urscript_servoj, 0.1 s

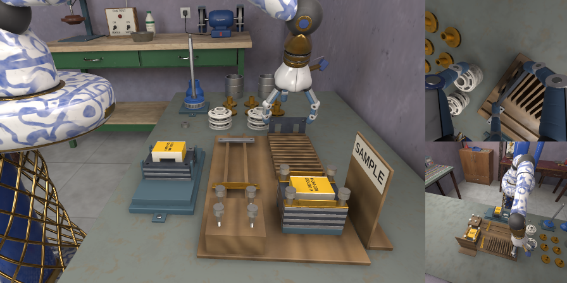R joints -10 67 -9 55 30 61 80, 673 134 70, -1 30 -95, 0 -95 -30, 108, tips 0 -61 146, 54 30 146, -55 31 147. Torso joints 576. Base. Camera 541 -579 355, -9 88 -47, 100 8 -3
servoj([-0.1686, 1.1683, -0.1642, 0.9588, 0.5289, 1.0591, 1.4019])
rq_move(61)
set_thumb([0.000, -0.061, 0.146])
set_index([0.054, 0.030, 0.146])
set_middle([-0.055, 0.031, 0.147])
set_torso([0.576])
set_base([0.000, 0.000, 0.0000])

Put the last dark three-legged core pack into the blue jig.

servoj([-0.1724, 1.1609, -0.1687, 0.9739, 0.5285, 1.0449, 1.4065])
rq_move(65)
set_thumb([0.000, -0.063, 0.147])
set_index([0.049, 0.028, 0.147])
set_middle([-0.051, 0.030, 0.147])
